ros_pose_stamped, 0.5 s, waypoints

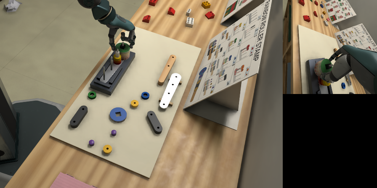R 469 -52 80, 0 -16 -99, 100 7 -1, 33, tips 16 13 124, 15 78 126, 7 45 62. Base. Camera 289 -805 763, 22 59 -78, 97 -24 10
pose: {position: {x: 0.4691, y: -0.0518, z: 0.0802}, orientation: {x: 0.681, y: 0.728, z: -0.057, w: 0.054}}
gripper: {position: 0.0334}
thumb: {thumb_x: 0.0161, thumb_y: 0.0130, thumb_z: 0.1244}
index: {index_x: 0.0151, index_y: 0.0780, index_z: 0.1256}
middle: {middle_x: 0.0065, middle_y: 0.0450, middle_z: 0.0625}
base: {forward: 0.0000, left: 0.0000, turn_left: 0.000}

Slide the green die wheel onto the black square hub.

pose: {position: {x: 0.4691, y: -0.0518, z: 0.0804}, orientation: {x: 0.680, y: 0.729, z: -0.056, w: 0.054}}
gripper: {position: 0.0456}
thumb: {thumb_x: 0.0154, thumb_y: 0.0056, thumb_z: 0.1244}
index: {index_x: 0.0151, index_y: 0.0874, index_z: 0.1256}
middle: {middle_x: 0.0066, middle_y: 0.0433, middle_z: 0.0692}
base: {forward: 0.0002, left: 0.0000, turn_left: 0.000}
